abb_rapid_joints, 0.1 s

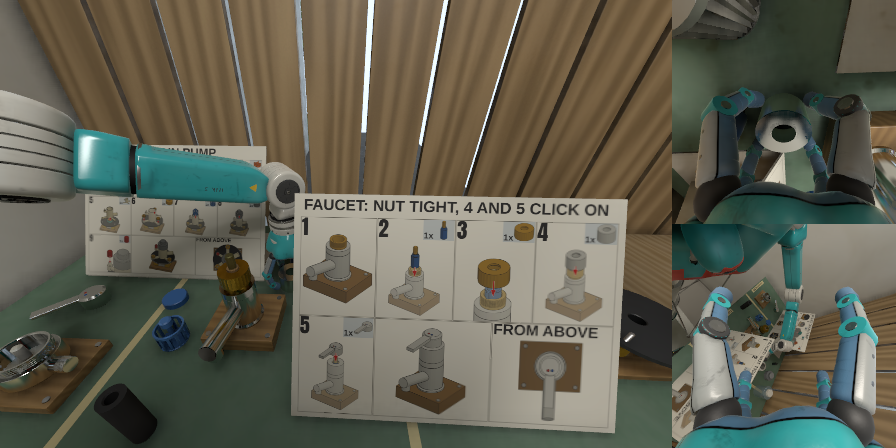R joints 57 45 -9 117 123 -82 58, 322 -105 560, -23 87 -43, 93 33 18, 126, tips 0 -73 123, 72 0 123, 0 72 123, -72 0 123. L joints 48 34 -64 66 -117 72 -81, 496 248 22, -1 -1 -100, -50 -86 1, 60, tips 0 36 122, 36 0 123, 0 -37 123, -37 0 123. Torso joints 579. Base. Camera 161 30 396, 80 28 -52, 33 -94 0
T_ROB_R: MoveAbsJ [57.2,45.1,-9.3,117.2,123.2,-81.7,58.3], vmax, fine, tool0;
T_ROB_R: g_MoveTo 126.1;
T_ROB_R: Set_thumb [0.0,-72.5,123.2];
T_ROB_R: Set_index [72.4,0.0,123.3];
T_ROB_R: Set_middle [0.0,72.4,123.3];
T_ROB_R: Set_ring [-72.4,0.0,123.3];
T_ROB_L: MoveAbsJ [48.3,34.1,-63.6,66.3,-116.7,72.4,-81.0], vmax, fine, tool0;
T_ROB_L: g_MoveTo 60.3;
T_ROB_L: Set_thumb [0.0,36.3,122.4];
T_ROB_L: Set_index [36.4,0.0,122.8];
T_ROB_L: Set_middle [0.0,-37.4,123.1];
T_ROB_L: Set_ring [-37.3,0.0,122.9];
Set_torso [578.9];
Set_base [0.0,0.0,0.0];

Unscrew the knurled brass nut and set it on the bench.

T_ROB_L: MoveAbsJ [48.3,34.1,-63.6,66.3,-116.6,72.5,-81.0], vmax, fine, tool0;
T_ROB_L: g_MoveTo 64.2;
T_ROB_L: Set_thumb [0.0,38.3,123.4];
T_ROB_L: Set_index [38.6,0.0,122.8];
T_ROB_L: Set_middle [0.0,-38.9,123.1];
T_ROB_L: Set_ring [-38.8,0.0,122.9];
